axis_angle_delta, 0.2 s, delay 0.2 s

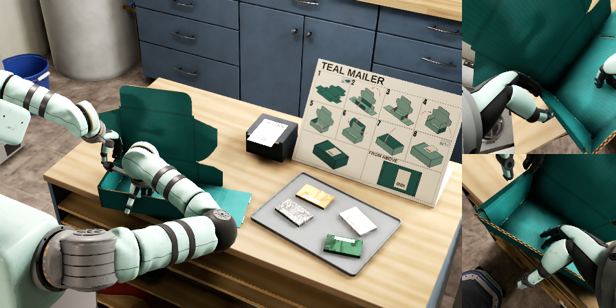R 453 -29 28, -36 17 -92, 93 15 -34, 81, tips 13 -13 102, 18 94 102, 1 72 105. L 512 84 97, -10 0 -99, -99 -11 10, 40, tips 13 -12 104, 18 -65 105, 3 -66 105. Base. Camera -512 -867 1178, 68 39 -62, 48 -88 -2

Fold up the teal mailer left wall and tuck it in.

right position: 0.0 0.0 -0.6; rotation: -0.02 1.00 -0.02 1.1; thumb: 0.0 0.0 0.0; index: -0.2 -0.6 0.2; middle: 0.6 3.8 -0.7
left position: 0.1 0.0 -0.1; rotation: -0.23 0.94 -0.24 0.1; gripper: 4.0; thumb: 0.0 0.1 0.0; index: 0.0 0.0 0.0; middle: 0.0 0.0 0.0
base: 0.0 0.0 0.0
